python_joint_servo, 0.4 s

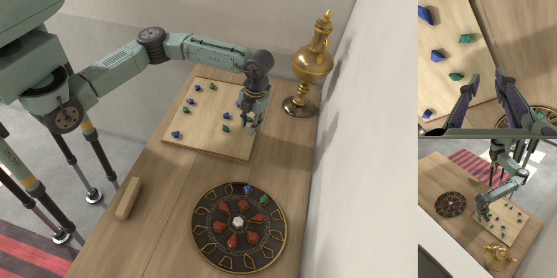R joints -77 97 85 84 -96 -96 98, 701 327 79, 0 -1 -100, 96 -26 0, 32. Torso joints 602. Base. Camera 862 -341 794, -28 59 -76, 90 43 0
arm.servo_j([-1.342, 1.685, 1.480, 1.462, -1.681, -1.669, 1.707])
arm.gripper.move(0.032)
torso.move(0.602)
base.move(0.000, 0.000, 0.000)

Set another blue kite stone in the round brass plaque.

arm.servo_j([-1.500, 1.669, 1.476, 1.391, -1.651, -1.678, 1.899])
